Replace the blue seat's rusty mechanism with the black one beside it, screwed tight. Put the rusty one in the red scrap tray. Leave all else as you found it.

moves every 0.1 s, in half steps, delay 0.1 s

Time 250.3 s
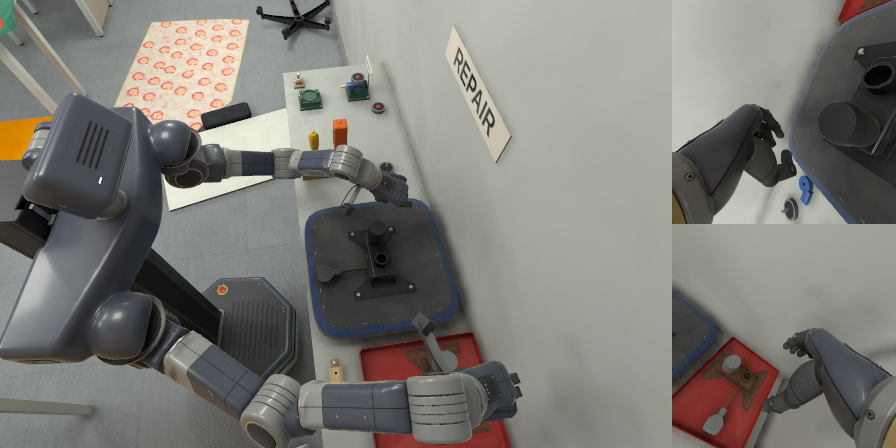C561 R553671260500600501597500525088t515495624i520598626m504598625r487599622l472599605e470670249 L531717388515593533406504533010t518471606i517435608m506457574r490460566l478461560e451718421

L438508583515504499500e441524548
L442520584515504499500
L450534585515504499500
L458546581513504498500
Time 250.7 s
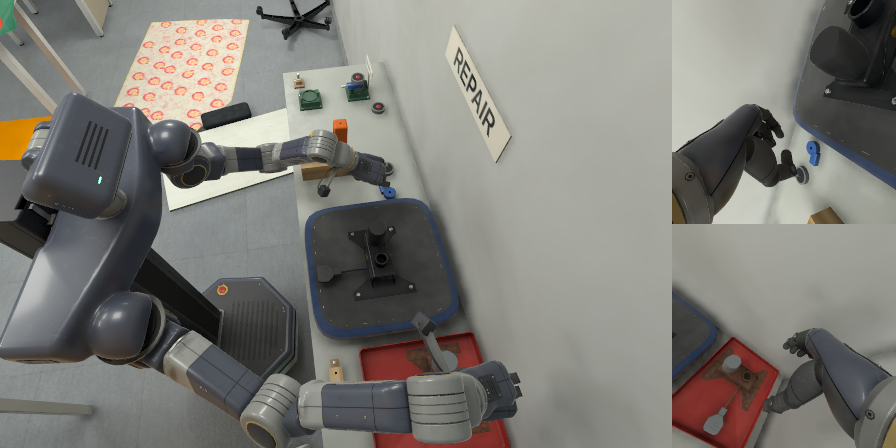C561 R553671261500600501597500525088t515495624i520598626m504598625r487599622l472599605e470670249 L518720407519588543407502537010t518471606i517435608m506457574r490460566l478461560e435725430

L470550568509502499500
L481548555506502500500
L488538538
L492528525
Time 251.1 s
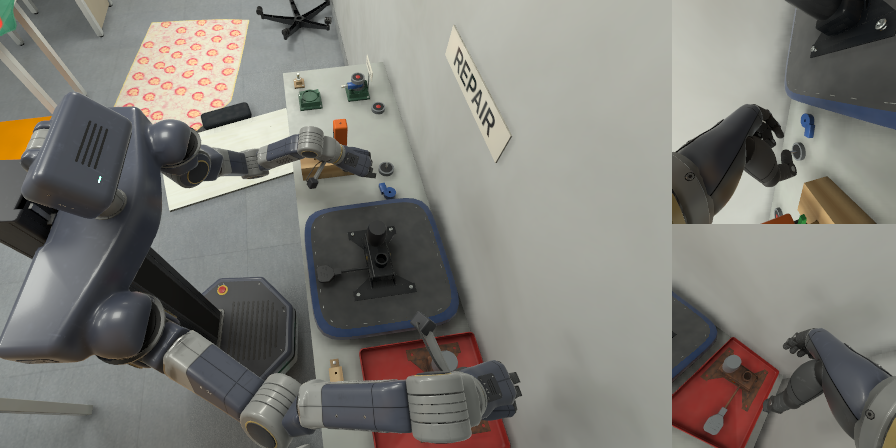C561 R553671261500600501597500525088t515495624i520598626m504598625r487599622l472599605e470670249 L512731421520585548408500539010t518471606i517435608m506457574r490460566l478461560e421733429

L496514511
L499504504
hold
hold
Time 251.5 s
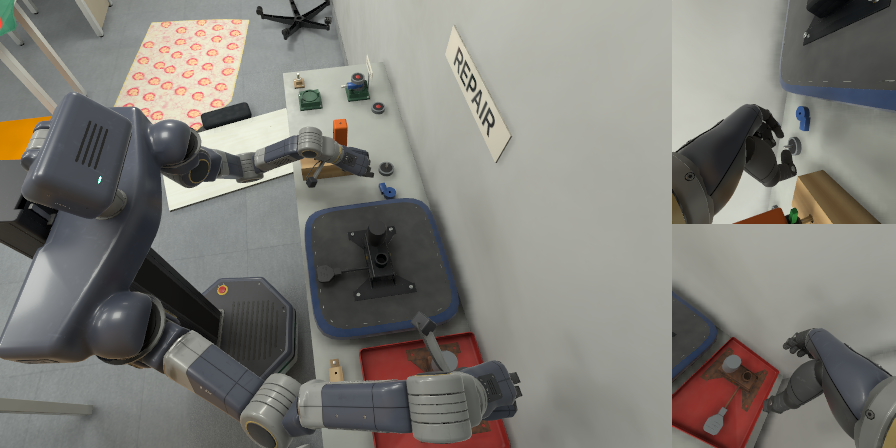C561 R553671261500600501597500525088t515495624i520598626m504598625r487599622l472599605e470670249 L512733424520585548408500539010t518471606i517435608m506457574r490460566l478461560e420735429

hold
Lt500503505i499496506m500500505r500500501
Lt500513514i498484515m499496521r499502513l501502505
Lt500527518i500470517m498475543r498488540l501501525
Lt499535512i502467509m498451544r497459554l497476546
Lt500528504i504480502m499442530r498433541l493446541
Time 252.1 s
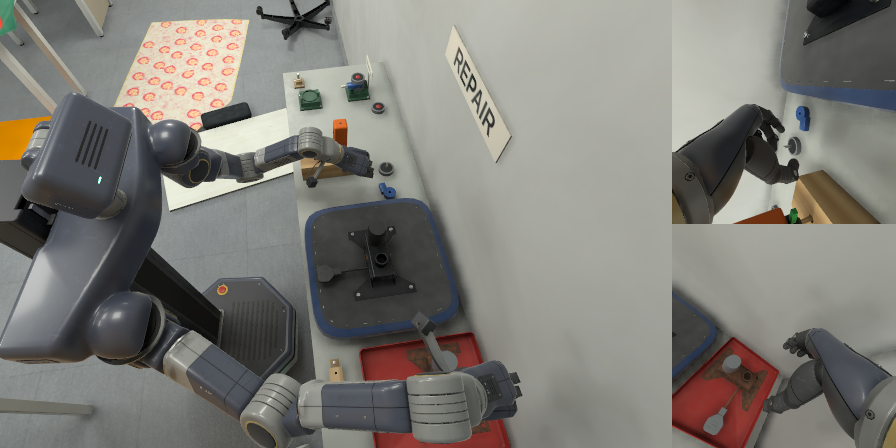C561 R553671261500600501597500525088t515495624i520598626m504598625r487599622l472599605e470670249 L512733424520585548408500539060t518496624i517405626m504437615r489451605l479461586e420734429

Lt498515499i504489498r499448518l493439519
Lt498506498i503496499m500479501r500469500l495460499
Lr500489498l499481493
Ll500491496
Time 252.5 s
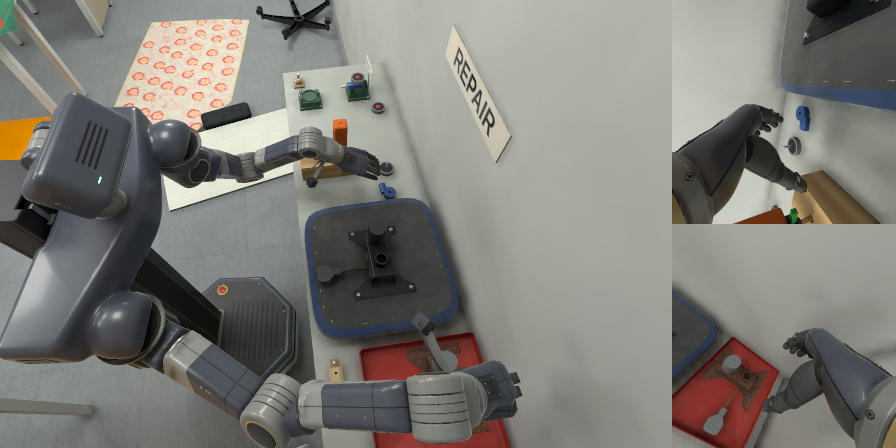C561 R553671261500600501597500525088t515495624i520598626m504598625r487599622l472599605e470670249 L512733424520585548408500539096t515511623i521395624m504394626r488396622l472401605e420734429

hold
Lt500501500
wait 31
L497498516501498498500
L499498531503496499500
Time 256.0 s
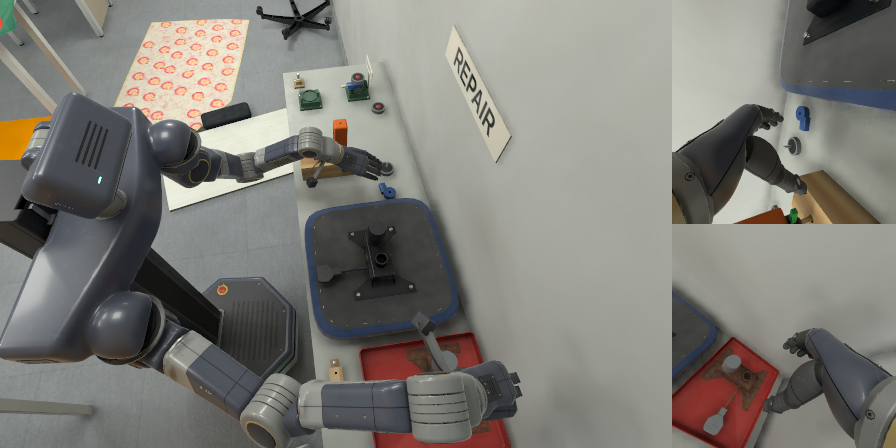C561 R553671261500600501597500525088t515495624i520598626m504598625r487599622l472599605e470670249 L512733424520585549408500539096t515513623i521395624m504394625r487393622l472396602e419735429

L499498537502494501500
L499498537e494492513
L497498530501498498500e490494512
L494500525
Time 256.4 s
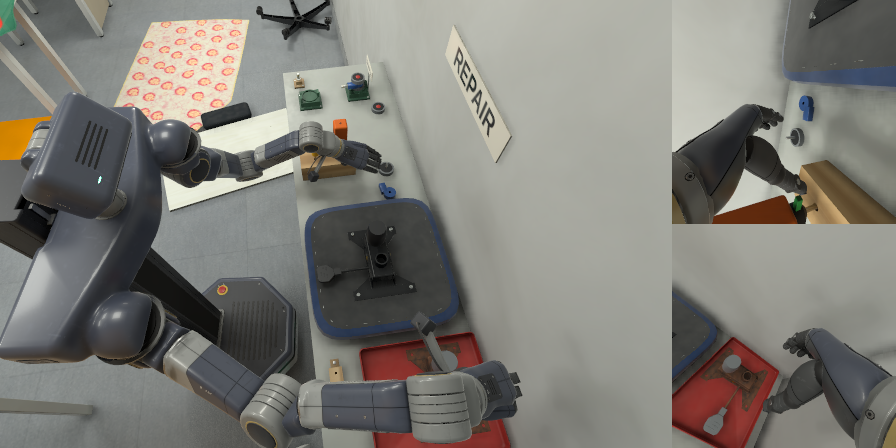C561 R553671261500600501597500525088t515495624i520598626m504598625r487599622l472599605e470670249 L512733432519585550407500536096t515513623i521395624m504394625r487393622l472396602e418733431

L493500523
L495498523
L498498514t499500500
L498498506500500500500
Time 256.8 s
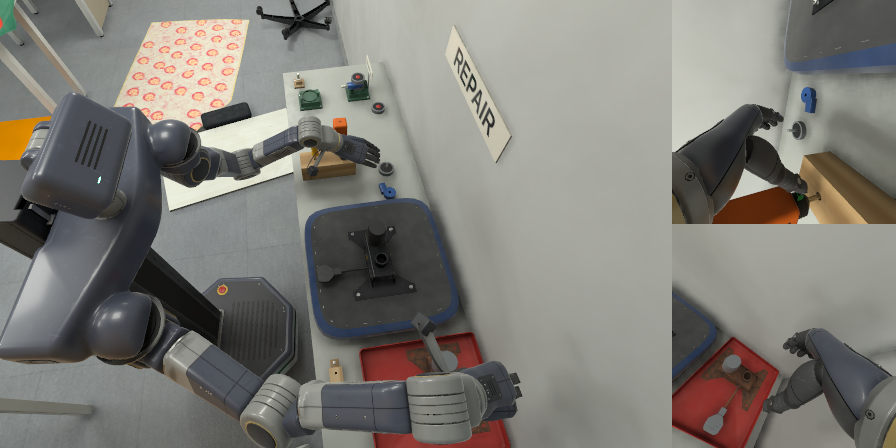C561 R553671260500600501597500525088t515495624i520598626m504598625r487599622l472599605e470670249 L511733436519584550406500535096t518512623i521395624m504394625r487393622l472396602e417733432

L500496487t496501500
L502490473
L503486463
L504482461500500500500t500499500
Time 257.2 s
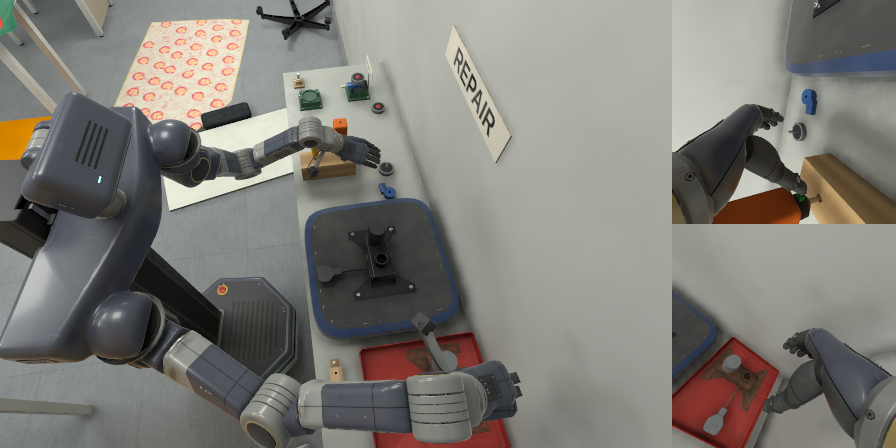C561 R553671261500600500597500525088t515495624i520598626m504598625r487599622l472599605e470670249 L512732433519584550406500535096t514513623i521395624m504394625r487393622l472396602e419733431

L500478460496496501500
L494472460491492501500t501494502i500508501m500504500r500504500l500503502
L479456468485486501500t501486502i500516501m500512500r500512500l500509505
L464440480479482502500t500486501i500515501m500512500
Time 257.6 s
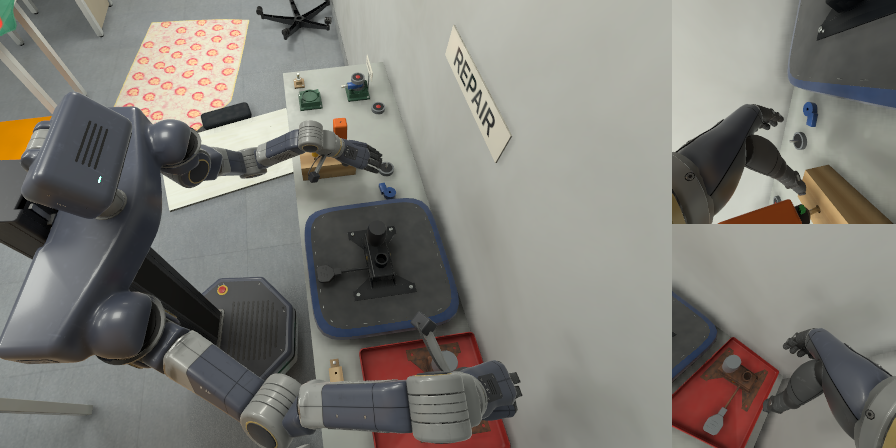C561 R553671261500600501597500525088t515495624i520598626m504598625r487599622l472599605e470670249 L511726424516587547405501531096t515509624i521399625m504396625r488395622l472397603e425730431

L451432501474478502500t500490500i500506500m500512500r500511500l500509504
L445432520474478502500t500498500i500501500m500501500r500509500l500507503
L452432539476478503500t500499500i500505500m500502500e514462530
L463434551474476502500t500497500i500503500m500503500r500502500e511452537
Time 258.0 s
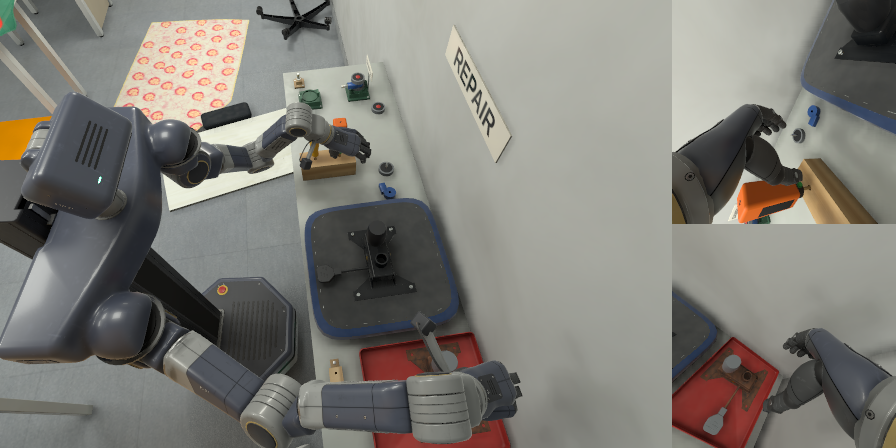C561 R553671261500600501597500525088t515495624i520598626m504598625r487599622l472599605e470670249 L501712425509594532401504515074t515498625i521410625m504407625r488410622l472408608e429724436

L478434562473476504500t500498499m500505500r500501500e503438551
L488436572475478505500t500497500m500505500e486424563
L494444573476478503500i500502500m500501500e475428559
L497460568477480501500t500497500e473442544
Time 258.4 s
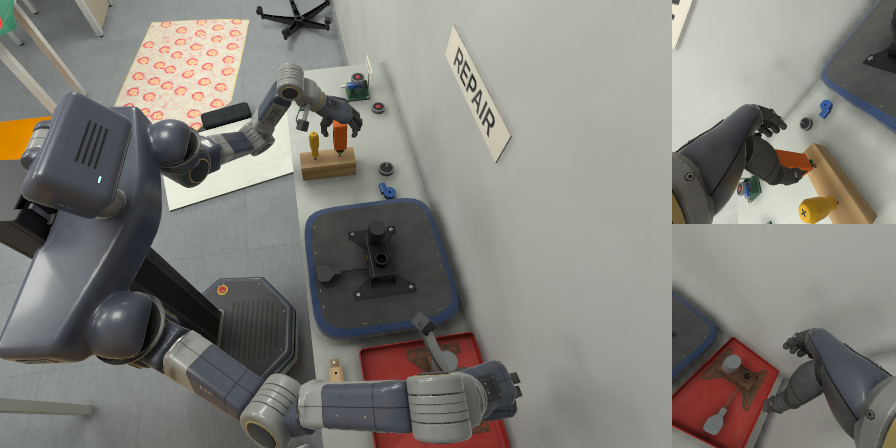C561 R553671261500600501597500525088t515495624i520598626m504598625r487599622l472599605e470670249 L497698439502599514400503496067t515495624i521413625m504412625r488411622l472410609e427709448

L499480548483484501500t500499500i500499500m500501500e479464527
L500498527489488501500i500499500e483484514
L500506513494492500500t500501500e487496507
L498508506496496499500e488498505
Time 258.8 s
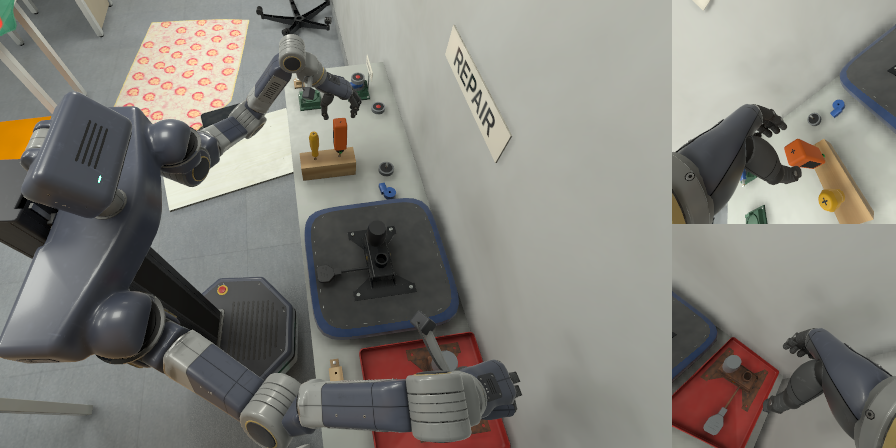C561 R553671261500600500597500525088t515495624i520598626m504598625r487599622l472599605e470670249 L497695447500600502401500485065t515493625i521413625m504412625r488412622l472410609e423704452

L497506501e486498506
L498504499e490496505
L498502499e497496503
hold
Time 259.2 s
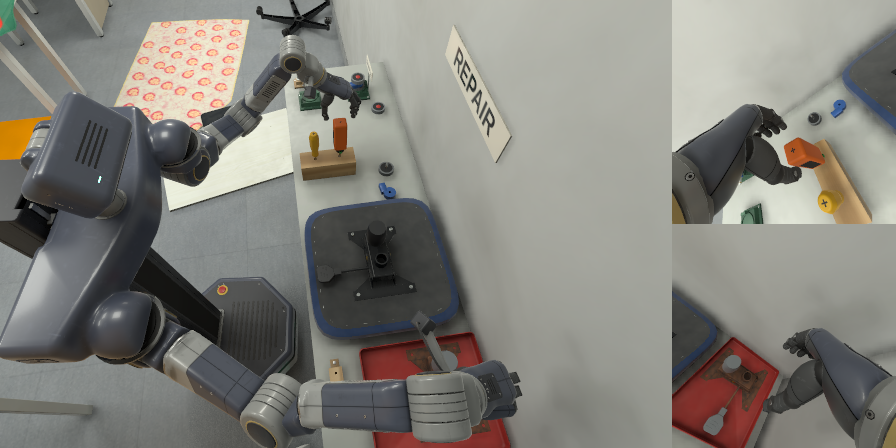C561 R553671261500600500597500525088t515495624i520598626m504598625r487599622l472599605e470670249 L497697448501600500401501484066t515493625i521413625m504413625r488412622l472410609e420703453

hold
hold
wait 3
L497498497
hold
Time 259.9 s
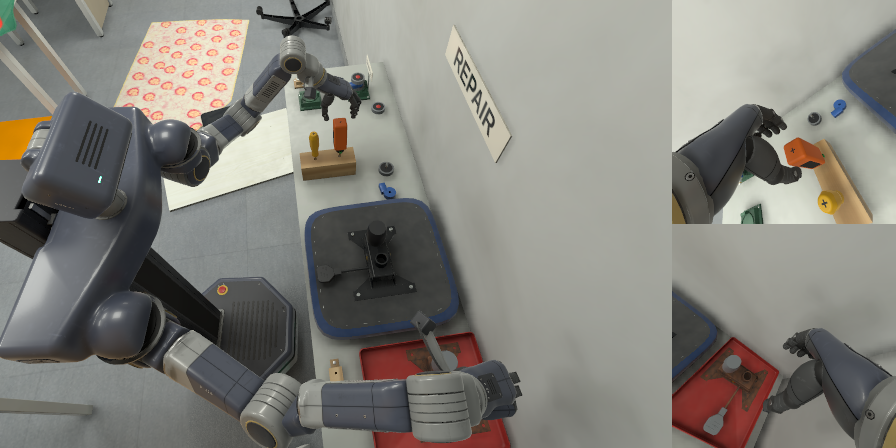C561 R553671261500600500597500525088t515495624i520598626m504598625r487599622l472599605e470670249 L497697448501600500401501484066t515493625i521413625m504413625r488412622l472410609e420703453

hold
hold
L497514501500504500500
L499530504499506502500t500497500i500504500m500504500r500504500l500503500
L499542504499508502500t500495500i500503500m500502500l500504500
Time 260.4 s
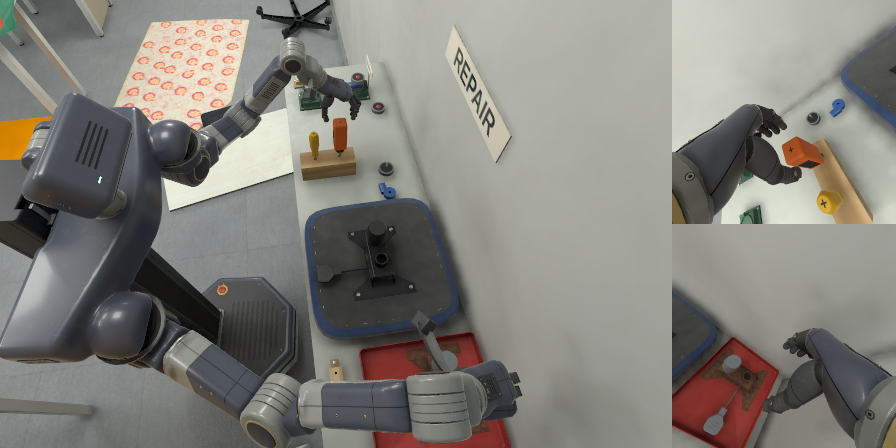C561 R553671261500600501597500525088t515495624i520598626m504598625r487599622l472599605e470670249 L497700448500600500401500486065t515493625i521414625m504413625r488412622l472411609e419705453

L497550503500508500500t501482499i500509500m500505500r500504500
L497552501t500497500i500502500m500501500l500501500
L498550499500502500500t500502500i500499500m500501500
L498540499i500497500
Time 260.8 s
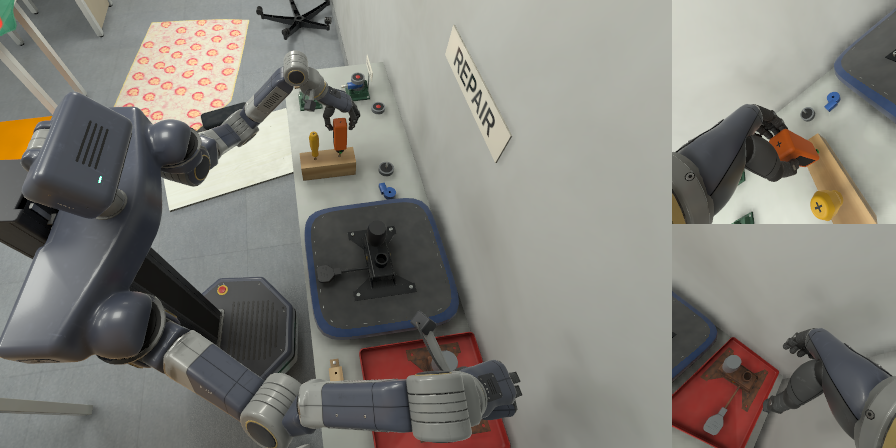C561 R553671261500600500597500525088t515495624i520598626m504598625r487599622l472599605e470670249 L497712449500600500400500490053t515485625i521419625m504417625r488416622l472414609e415714450

L498528499
L496514499
L498504499
hold
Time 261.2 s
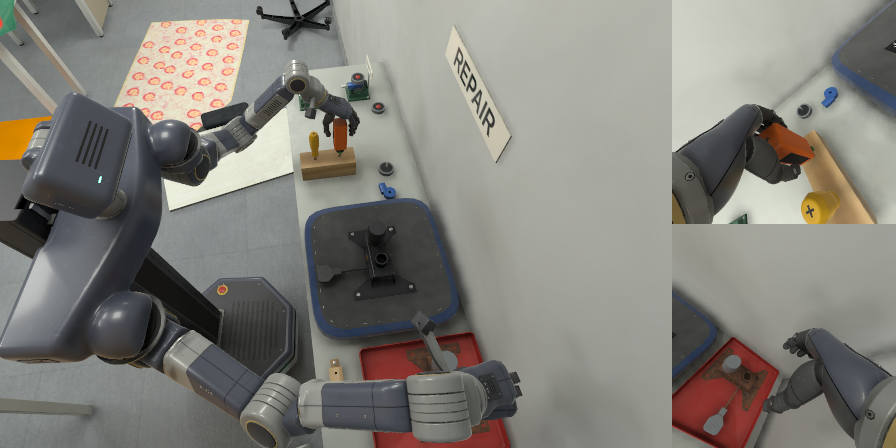C561 R553671261500600500597500525088t515495624i520598626m504598625r487599622l472599605e470670249 L497716449500600500400500490058t515489625i521417625m504417625r488416622l472414609e414717448

Lt500496500i500504500m500504500r500504500l500504500
Lt500495500i500505500m500505500r500505500l500505500
Li500505500m500505500r500505500
Lt500496500i500505500m500505500r500505500l500504500
Lt500496500i500505500m500505500r500505500l500505500
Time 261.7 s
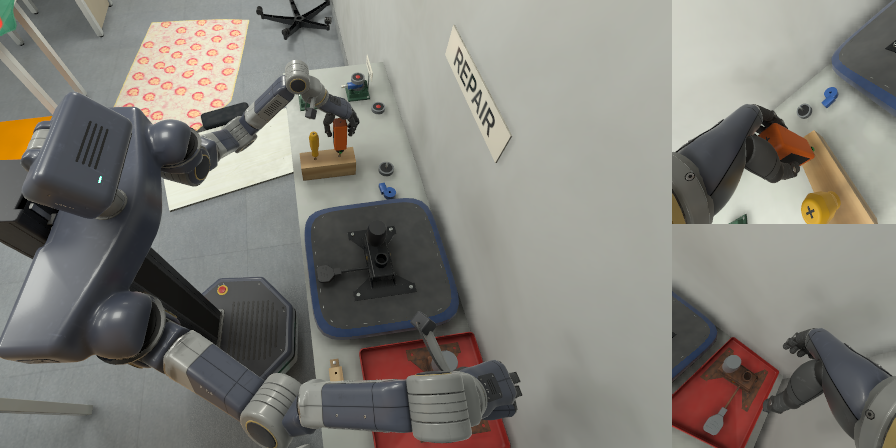C561 R553671261500600500597500525088t515495624i520598626m504598625r487599622l472599605e470670249 L497716449500600500400500490048t515485625i521422625m504421626r488421622l472419609e414717448

Lt500496500i500505500m500505500r500505500
Lt500496500i500505500m500505500r500505500l500505500
Lt500496500i500505500m500505500r500506500l500505500
Lt499500500i501500500m500506500r500506500l500505500
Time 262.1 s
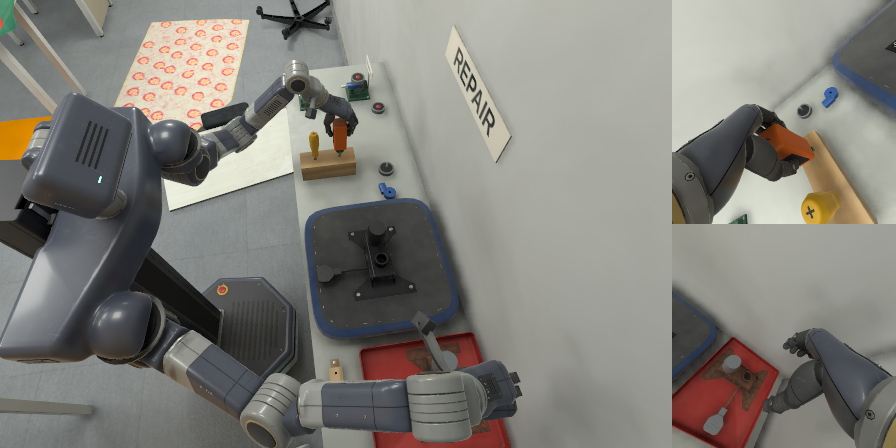C561 R553671261500600500597500525088t515495624i520598626m504598625r487599622l472599605e470670249 L497716449500600500400500490040t515482625i521427626m504427626r488427622l472425609e414717448

Lt500491498i500504499m500502499r500505500l500505500
Lt502475494i500512497m500505498
Lt504461486i499519494m500508496
Lt504460485i499522494m500511496
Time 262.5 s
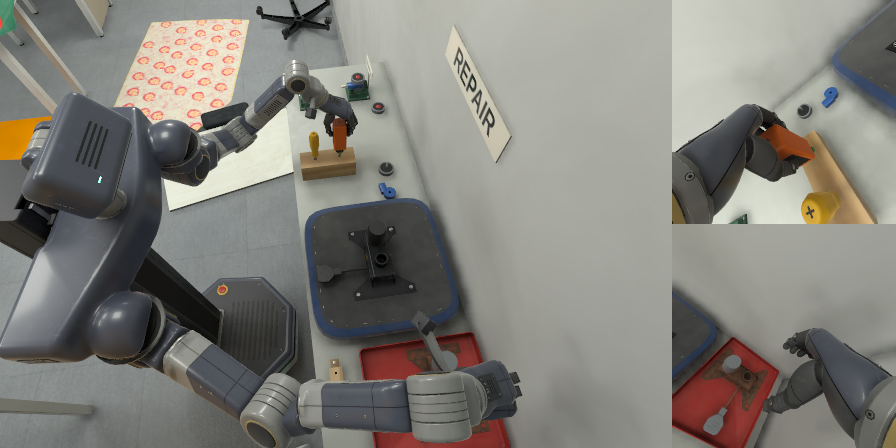C561 R553671261500600500597500525088t515495624i520598626m504598625r487599622l472599605e470670249 L497716449500600500400500490037t515480624i521428625m504428626r488433622l472430609e414717448

Lt504460485i499524493m500514496r500502500l501502500
Lt503462486
Lr500503499
Lt503462485m501514495
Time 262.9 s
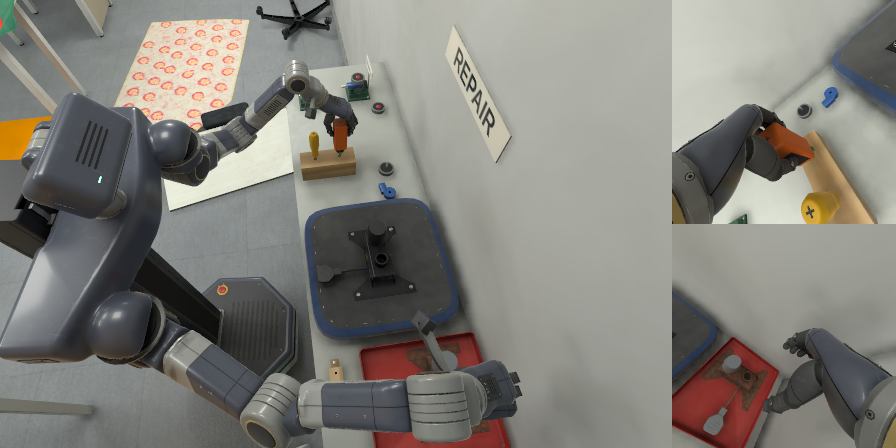C561 R553671261500600500597500525088t515495624i520598626m504598625r487599622l472599605e470670249 L497716449500600500400500490036t516478624i521427625m504428626r487433622l473432609e414717448

L498496499
L496480499
L496458499e510470516
L499440497e517456520
L499428497e523450520
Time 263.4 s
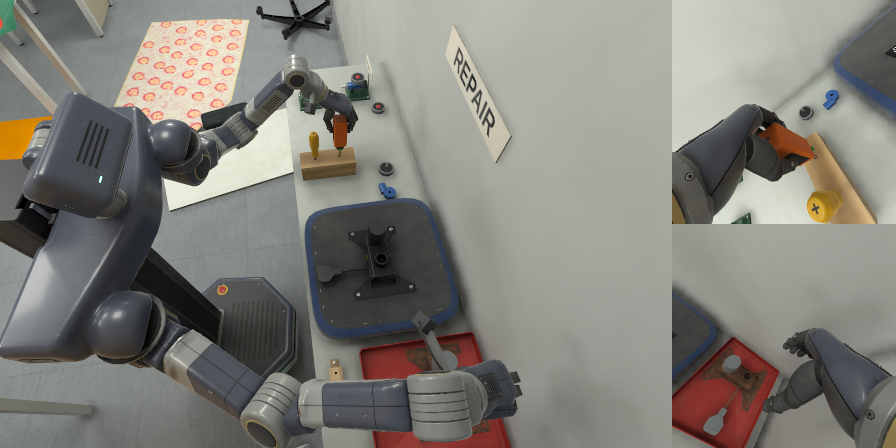C561 R553671261500600500597500525088t515495624i520598626m504598625r487599622l472599605e470670249 L497708449500600500400500490036t516478624i521427625m504428626r487434622l473433609e416711451

L497428497
L497436497
L499452489500504500500
L501464477500508500500e515472507
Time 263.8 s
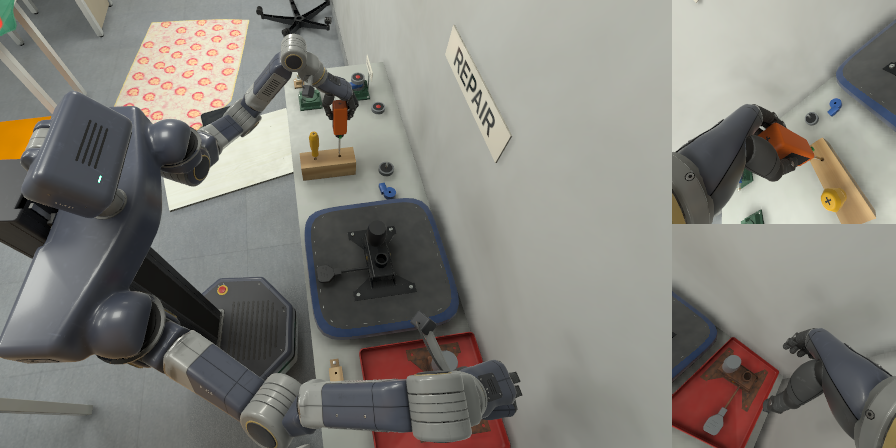C561 R553671261500600500597500525088t515495624i520598626m504598625r487599622l472599605e470670249 L497695448499600500400499491036t516478624i521427625m504428626r487434622l473433609e421702454

L504468449500514500500e507466511
L506472420500520500500e509456511
L510480402501522498500e515464505
L510486394501520498500e531476495
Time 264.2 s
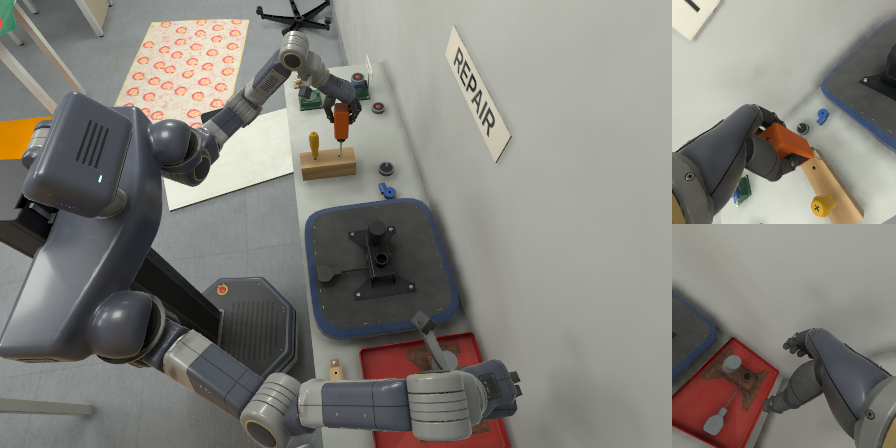C561 R553671261500600500597500525088t515495624i520598626m504598625r487599622l472599605e470670249 L499690432500600500400500505036t516478624i521427625m504428626r487434622l473433609e423694456

L510490394500520500500e547486485
L510492394500520500500e552488481
L510492394498520499500e553488477
L509492394498522499500e555488473
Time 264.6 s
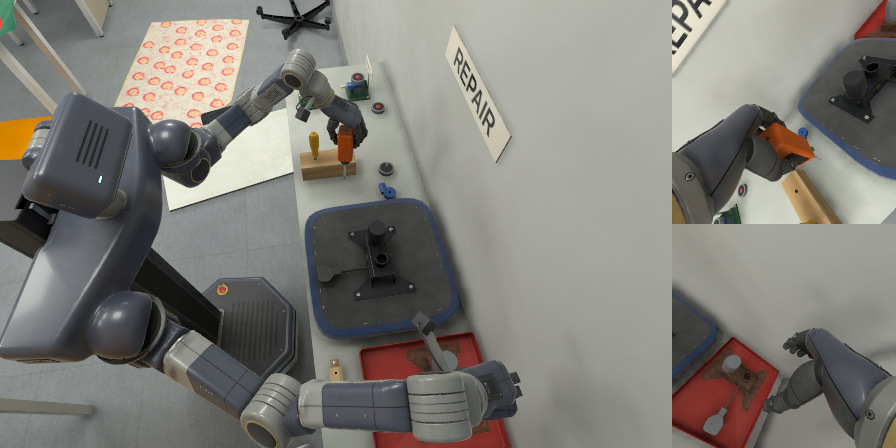C561 R553671261500600500597500525088t515495624i520598626m504598625r487599622l472599605e470670249 L502689409500600500402500520036t516478624i521427625m504428626r487434622l473433609e433691452

L510492394500520500500
L510492394500520500500
L510496396500520500500
L509502400500520500500e550490461
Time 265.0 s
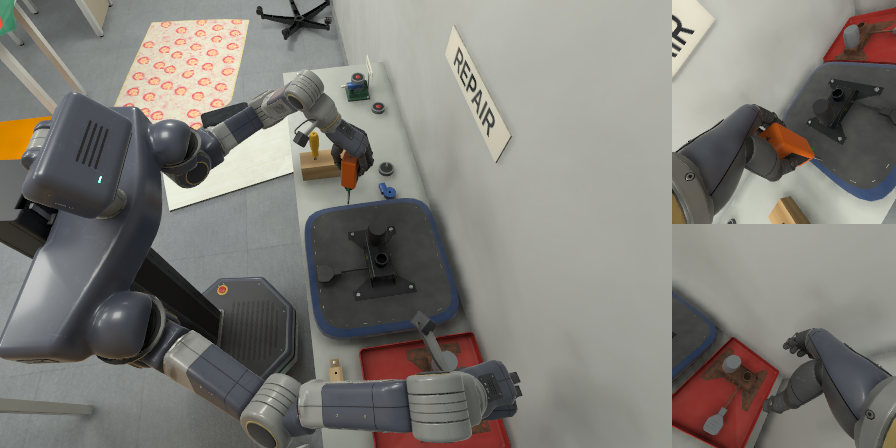C561 R553671261500600500597500525088t515495624i520598626m504598625r487599622l472599605e470670249 L504688385500600501407499536036t516478624i521427625m504428626r487434622l473433609e447687443

L507512418498520499500e539498464
L504520440498518499500e522512476
L501526469498512499500
L499526489
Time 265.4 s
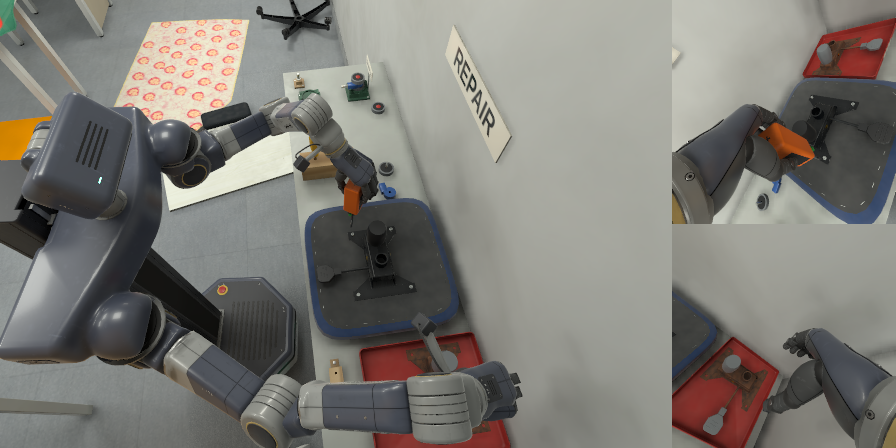C561 R553671260500600501597500525088t515495624i520598626m504598625r487599622l472599605e470670249 L506693371500600500412499547036t516478624i521427625m504428626r487434622l473433609e452689438

L498522499
L497514501501500498500
L496508501
L498504499
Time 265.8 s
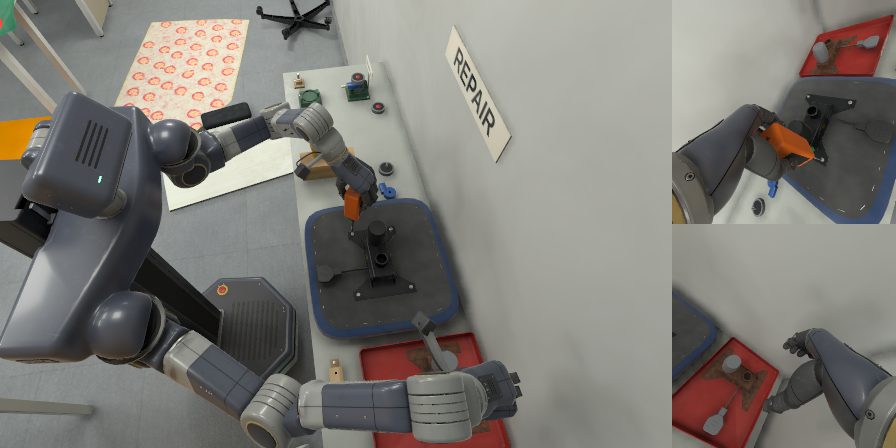C561 R553671261500600501597500525088t515495624i520598626m504598625r487599622l472599605e470670249 L506697371500600500412500548036t516478624i521427625m504428626r487434622l473433609e451692438

hold
hold
L497496501
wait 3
Lt502462486m500514495r500501500
hold
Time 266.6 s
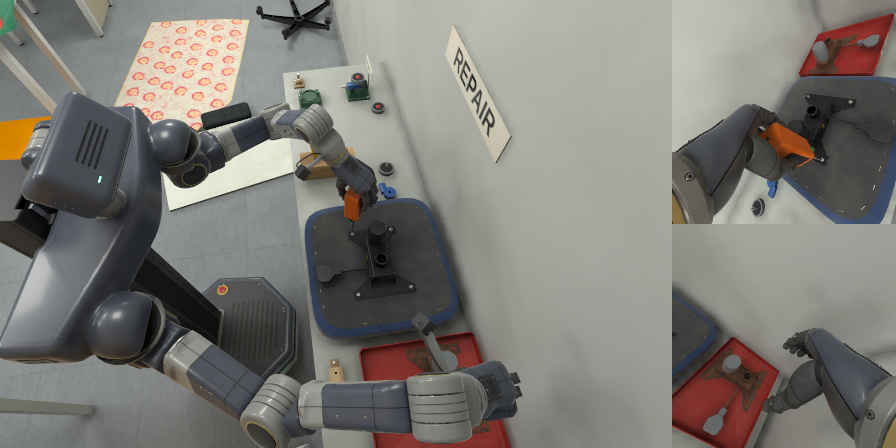C561 R553671261500600501597500525088t515495624i520598626m504598625r487599622l472599605e470670249 L506698371500600500412500548036t515478624i521427625m504428626r487434622l473433609e451692438

hold
L498500499
L500502500
L500504500
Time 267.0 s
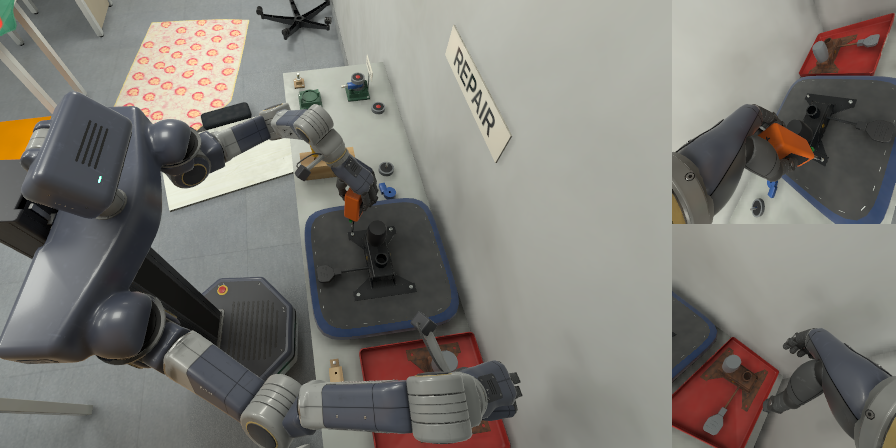C561 R553671261500600501597500525088t515495624i520598626m504598625r487599622l472599605e470670249 L507698371500600500412500548036t515478624i521428625m504428626r487433622l473433609e451693438

L497506501
L496508501
L496510499
L498512499
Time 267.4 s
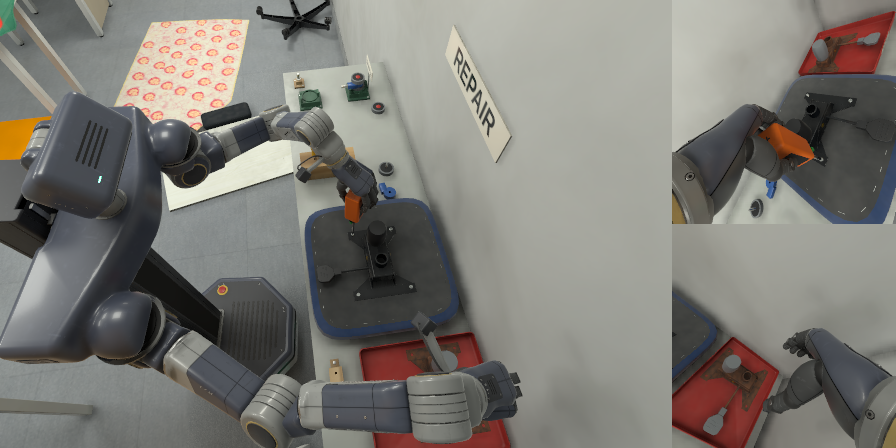C561 R553671261500600501597500525088t515495624i520598626m504598625r487599622l472599605e470670249 L507700371501600500412501548036t515478624i521428625m503428626r487433622l473433609e450694438

L497518501
L497518501
hold
hold
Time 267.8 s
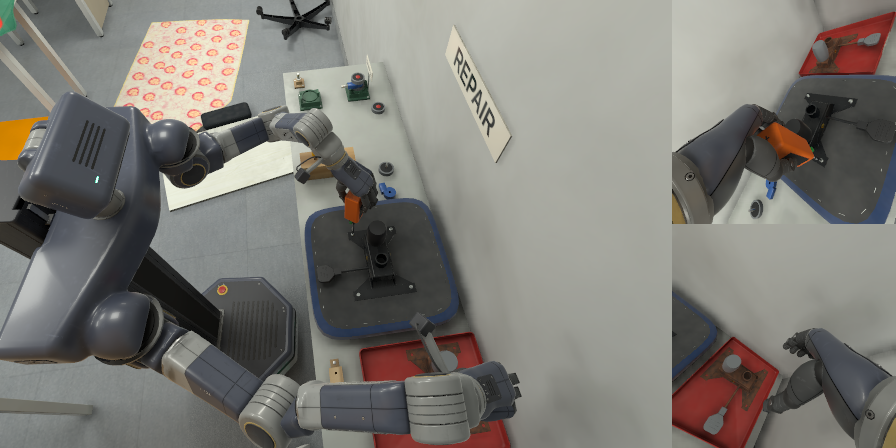C561 R553671260500600501597500525088t515495624i520598626m504598625r487599622l472599605e470670249 L506700371501600500412501548036t515478624i521428625m503428625r487433622l473432609e450695438

hold
hold
hold
L497518501
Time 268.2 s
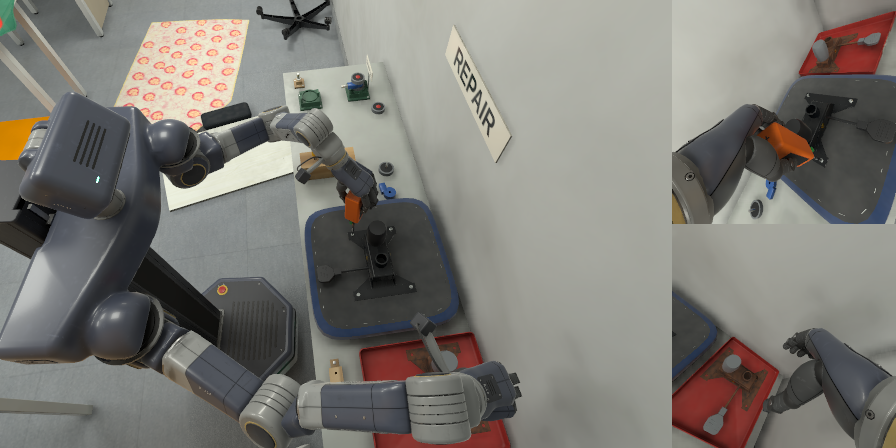C561 R553671260500600501597500525088t515495624i520598626m504598625r487599622l472599605e470670249 L507700371501600500412501548036t515478624i521428625m503427625r487433622l473433609e450695438

hold
hold
hold
L497518501
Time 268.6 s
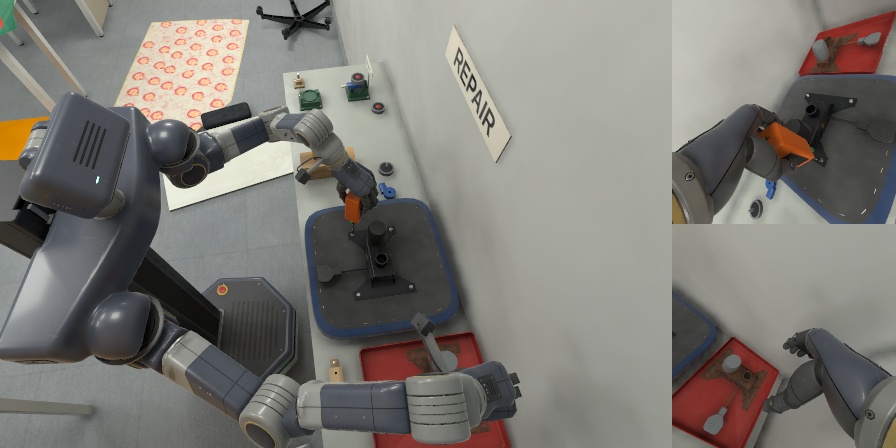C561 R553671260500600501597500525088t515495624i520598626m504598625r487599622l472599605e470670249 L507701371501600500412501548036t515478624i521428625m503427625r487433622l473432609e450695438

hold
hold
hold
L497518503
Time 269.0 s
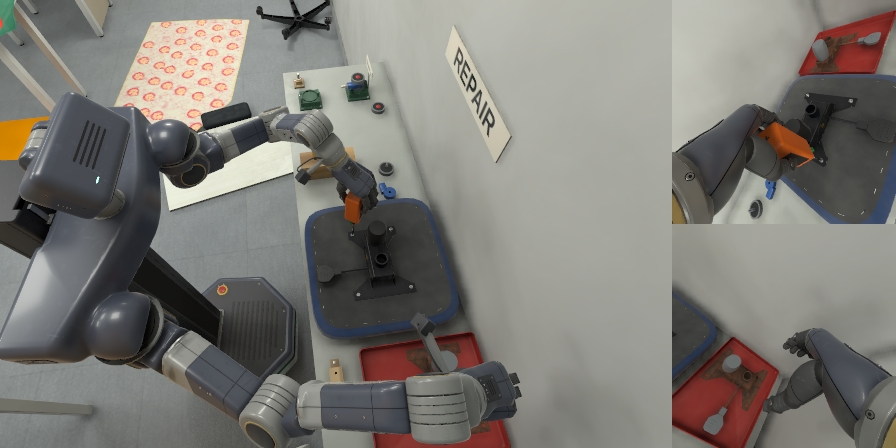C561 R553671260500600501597500525088t515495624i520598626m504598625r487599622l472599605e470670249 L507701371501600500412501548036t515478624i521428625m503427625r487433622l473432609e450695438

hold
Lt505461484i499523493m501513496
L497518501
hold
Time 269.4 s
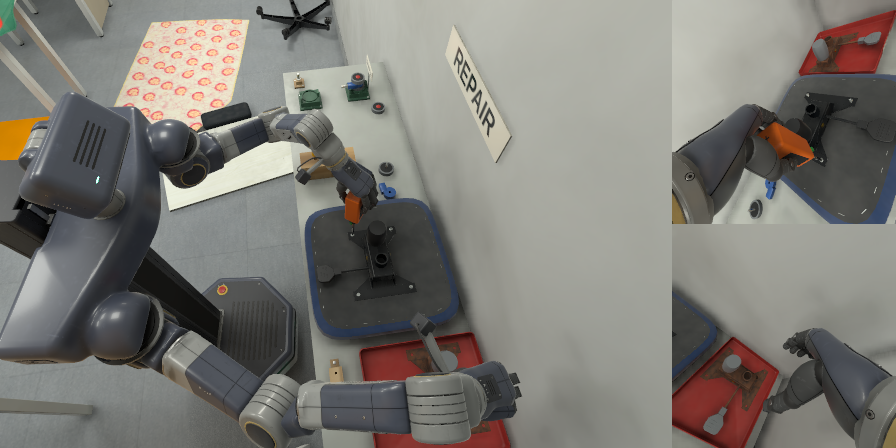C561 R553671260500600501597500525088t515495624i520598626m504598625r487599622l472599605e470670249 L507701371501600500412501548035t516477624i520427625m504427625r487434622l473433609e450695438

hold
Lt502463485i500525493
hold
hold
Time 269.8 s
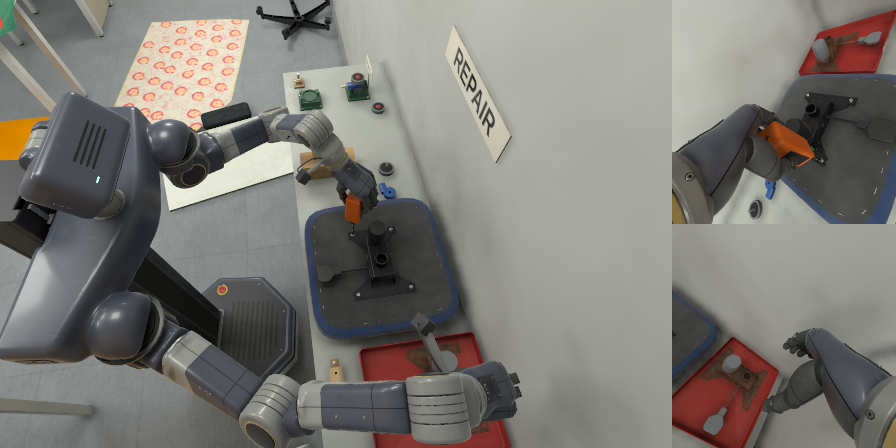C561 R553671260500600501597500525088t515495624i520598626m504598625r487599622l472599605e470670249 L507701371501600500412501548035t516477624i520426625m504427625r487433622l473433609e450696438

hold
hold
hold
Lt496463485i501527492
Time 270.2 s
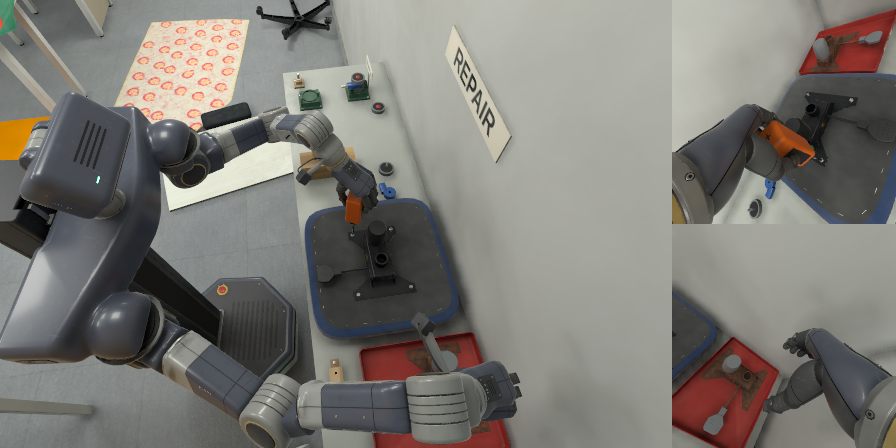C561 R553671260500600501597500525088t515495624i520598626m504598625r487599622l472599605e470670249 L507702371501600500412501547034t524476623i519426626m503430625r487435622l473433609e450696438

Lt491463486m501510497
Lt486463486m501508498
Lt482463485m501506498
Lt481463485
Lt480463485
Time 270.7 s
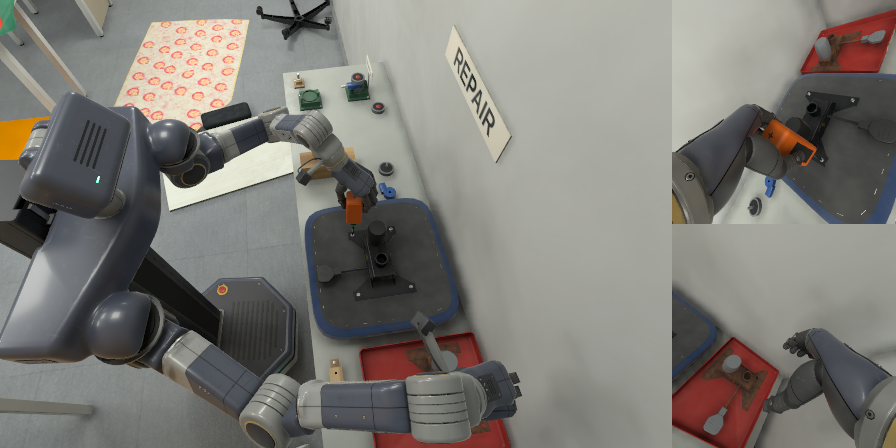C561 R553671260500600501597500525088t515495624i520598626m504598625r487599622l472599605e470670249 L507702371501600500411501545032t529476623i518425625m503432624r487435622l473433609e450696438

hold
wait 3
L496504499501492503500
L496498499501476503500
L498498499500470500500t482463485i502528492m502509498e509484497
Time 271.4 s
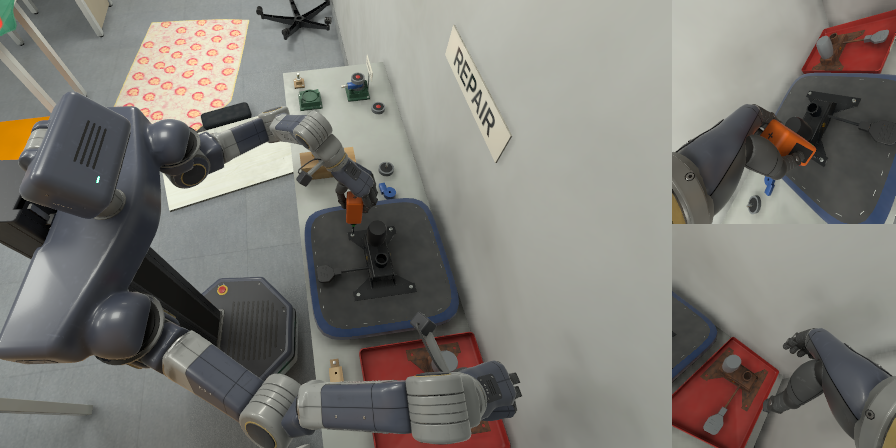C561 R553671260500600501597500525088t515495624i520598626m504598625r487599622l472599605e470670249 L507702371500600500408500538033t526476624i519425626m503431625r487435622l473433609e451694437

L497498501500468500500
L497498503500466500500
L497496503500466500500t488463484i501526492m501512495
L497494501500466500500e516472490
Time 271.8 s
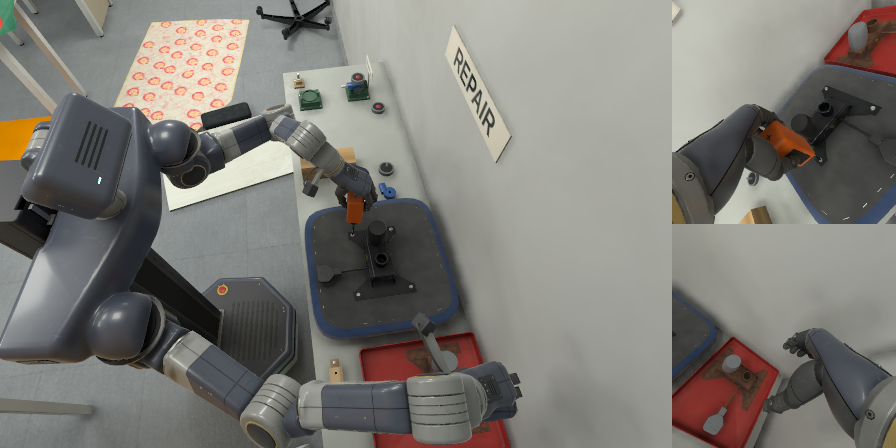C561 R553671260500600501597500525088t515495624i520598626m504598625r487599622l472599605e470670249 L507701371500600500401500511035t516477624i521426626m505427626r487434622l473433609e454691435

L497494501500466500500t492463485i500525493e511452499
L497492503500468500500e508444502
L495490503500472500500t498464486i498522494m500516495e510450495
L496490501500474500500e508450494
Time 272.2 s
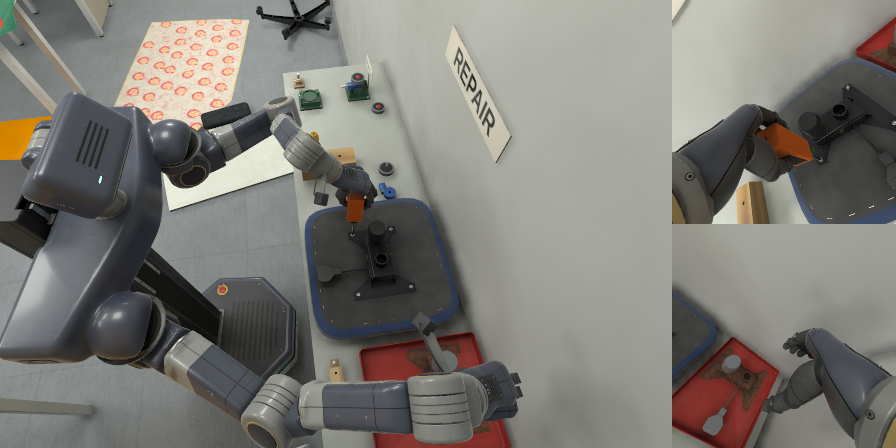C561 R553671260500600501597500525088t515495624i520598626m504598625r487599622l472599605e470670249 L507701372500600500401500484035t506477623i524428626m506425626r487433622l473433609e456681435

Re501498503 L496490501502476501500t504464486i498520494e509450492
L496490501502478501500t508464486e507456492
L496496499499482502500t514464488i498517495m498517495e508474488
Lt516464488r500503499
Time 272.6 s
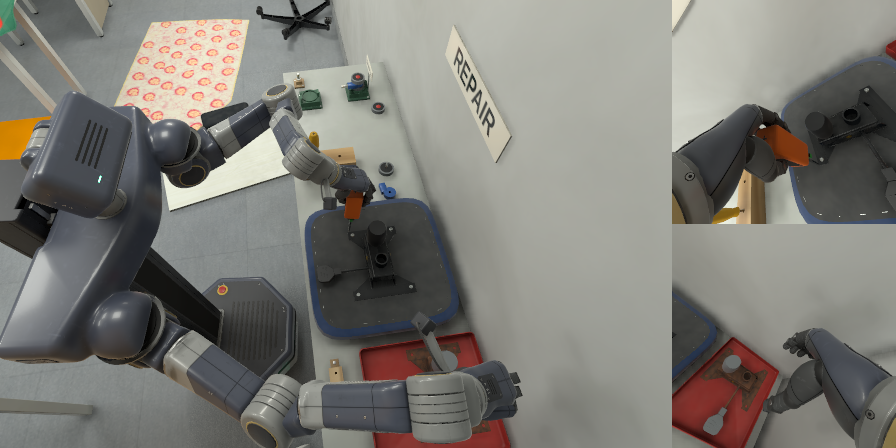C561 R553671260500600501597500525088t515495624i520598626m504598625r487599622l472599605e470670249 L506700372500600501406501466033t500476622i524431625m507425626r487433622l473433609e457672433

L499498502500498500500
Lt515463487i498519494r500501500
hold
Lt512462486i498521494r500499500
